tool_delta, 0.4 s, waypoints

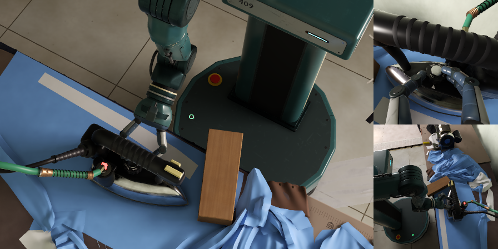R -86 1196 486, -36 46 -81, -93 -19 31, 31, tips 0 -24 122, 10 17 121, -10 26 124. Camera 2045, 1 90 43, 100 -2 0

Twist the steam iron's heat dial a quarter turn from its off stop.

R501498502473494514513t500494500i500511502m500503500
